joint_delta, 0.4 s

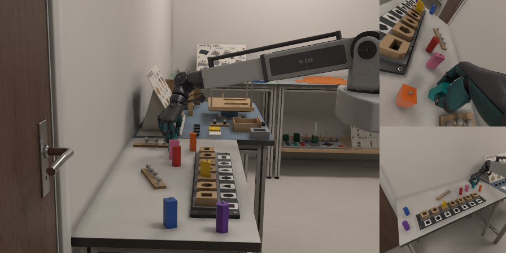R joints 29 77 229 37 -80 -100, 689 -235 49, 1 -1 -100, 46 89 0, 21, tips 15 27 122, 24 62 123, 6 64 122, -8 30 73, -17 31 64. Torso joints 693. Base. Camera 569 1588 504, 3 -98 -22, -100 -3 2

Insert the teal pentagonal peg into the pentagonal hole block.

R491531473497475518485t502514496i499493498m500494497r500498494l501499495
